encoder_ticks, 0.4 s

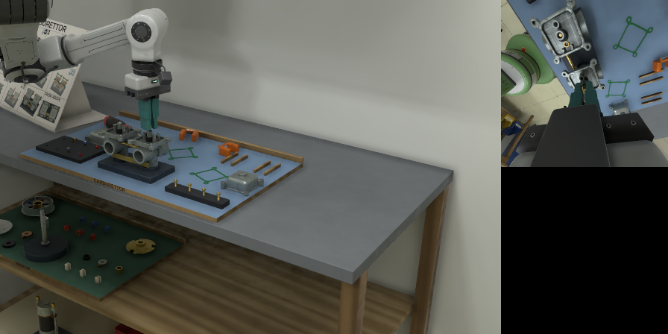R joints -58 56 90 129 -62 -110 -144, 623 -62 142, 0 0 -100, 97 -23 0, 9. Torso joints 534. Base. Camera -581 -1080 705, 78 48 -39, 53 -85 2
1394,2686,3076,3517,1339,792,414,9,534,0,0,2048

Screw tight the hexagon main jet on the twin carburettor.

1405,2746,3109,3515,1306,851,652,6,534,0,0,2048
